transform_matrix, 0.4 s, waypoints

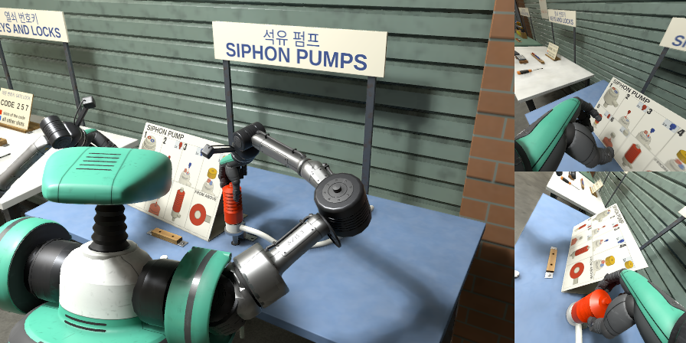R 549 -67 167, -1 1 -100, 73 69 0, 43, tips 15 16 125, 24 74 126, 7 75 125, -10 40 58, -21 40 52. L 521 255 262, 50 -50 -71, -70 -71 0, 34, tips 15 -13 125, 15 -81 126, 6 -43 74, -10 -40 66, -21 -39 59. Base. Camera -512 -525 786, 85 30 -44, 32 -95 -4
right matrix: -0.686 0.727 -0.011 0.549 0.727 0.686 0.006 -0.067 0.012 -0.004 -1.000 0.167; gripper: 0.043; thumb: 0.015 0.016 0.125; index: 0.024 0.074 0.126; middle: 0.007 0.075 0.125; ring: -0.010 0.040 0.058; little: -0.021 0.040 0.052
left matrix: 0.505 -0.702 0.502 0.521 -0.497 -0.712 -0.496 0.255 0.706 0.001 -0.708 0.262; gripper: 0.034; thumb: 0.015 -0.013 0.125; index: 0.015 -0.081 0.126; middle: 0.006 -0.043 0.074; ring: -0.010 -0.040 0.066; little: -0.021 -0.039 0.059
base: 0.000 0.000 0.000

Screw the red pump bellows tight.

right matrix: 0.147 0.989 -0.005 0.549 0.989 -0.147 0.004 -0.067 0.003 -0.005 -1.000 0.167; gripper: 0.028; thumb: 0.018 0.034 0.122; index: 0.022 0.063 0.124; middle: 0.006 0.064 0.123; ring: -0.010 0.042 0.056; little: -0.021 0.041 0.052
left matrix: 0.504 -0.702 0.503 0.520 -0.497 -0.712 -0.496 0.255 0.706 0.000 -0.708 0.262; ring: -0.010 -0.040 0.065; little: -0.021 -0.039 0.060
